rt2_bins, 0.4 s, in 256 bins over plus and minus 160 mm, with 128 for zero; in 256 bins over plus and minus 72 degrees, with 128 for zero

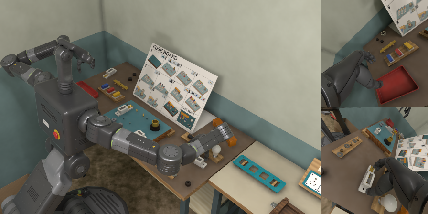R 430 -452 58, 0 0 -100, -12 99 0, 73, tips 15 3 125, 23 90 125, 7 91 126, -10 40 66, -21 39 59. L 362 406 173, 0 0 -100, -100 0 0, 69, tips 15 -5 124, 24 -89 126, 6 -89 125, -10 -40 66, -22 -39 59. Base. Camera -507 -1193 1272, 53 58 -62, 74 -67 1

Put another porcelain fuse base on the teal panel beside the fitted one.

0 129 129 105 128 128 128 72 128 130 128 128 125 128 128 125 128 128 128 128 128 128 128 128 128 128 128 128 128 71 128 128 128 128 128 128 128 128 128 128 128 128 128 128 128 128 128 128
